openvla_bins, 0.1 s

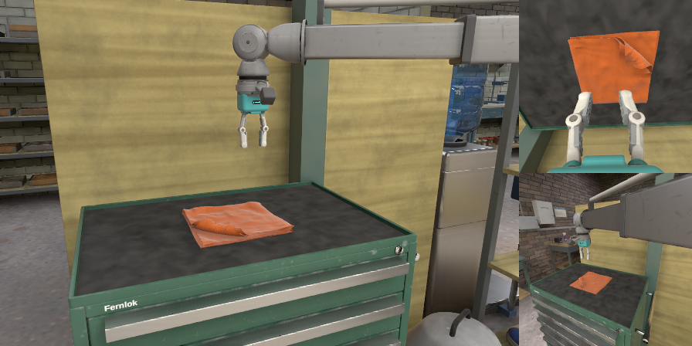R -13 -65 814, 0 97 25, -93 9 -35, 29. Camera 1306, 0 -97 -25

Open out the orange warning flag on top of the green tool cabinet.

128 136 130 128 128 128 106
